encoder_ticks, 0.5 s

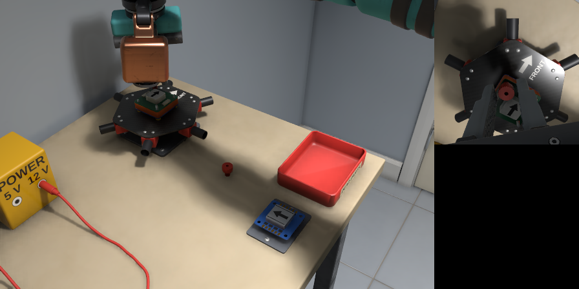R joints 8 24 75 0 81 -140, 886 -111 897, 0 0 -100, -74 -68 0, 25. Camera 372 392 1329, 46 -61 -64, -81 -58 -2
2136,2318,2903,2051,2968,450,25

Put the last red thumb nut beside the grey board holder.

2136,2317,2904,2051,2968,1273,25
